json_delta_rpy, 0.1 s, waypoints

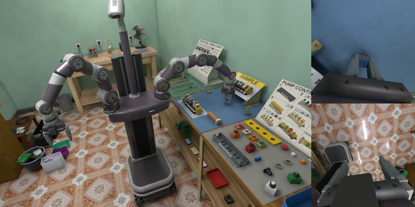R 240 -496 140, 0 0 -100, 0 -100 0, 94. L 140 686 30, 0 0 -100, -69 -72 0, 27. Base. Camera 1147 -147 776, -84 21 -51, 30 95 -10

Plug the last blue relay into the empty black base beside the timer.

{"right": {"position": {"x": -0.4, "y": -0.4, "z": -0.1}}, "left": {"position": {"x": -0.1, "y": -3.3, "z": 18.9}, "rotation": {"roll": 0.3, "pitch": 0.2, "yaw": 0.1}, "grip": 0.18}, "base": {"forward": 1.0, "left": -0.1, "turn_left": 0.0}}
